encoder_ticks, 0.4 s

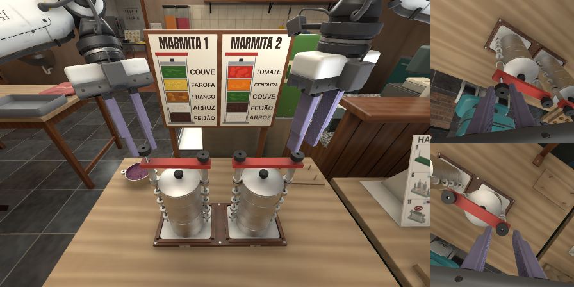R joints 118 39 -88 95 -66 106 -144, 432 -184 341, 0 0 -100, 40 -92 0, 40. L joints 112 36 -93 78 -49 105 -91, 434 154 326, -32 -26 -91, 62 -78 0, 27. Torso joints 363. Base. Head 0 37. Camera 157 0 546, 80 0 -61, 0 -100 0
3388,2495,1044,3133,1295,3260,415,40,3327,2458,990,2940,1488,3248,1009,27,363,0,0,2048,2047,2472

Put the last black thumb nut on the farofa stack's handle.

3388,2495,1044,3133,1295,3260,415,40,3315,2465,988,2954,1479,3234,1007,17,363,0,0,2048,2046,2472
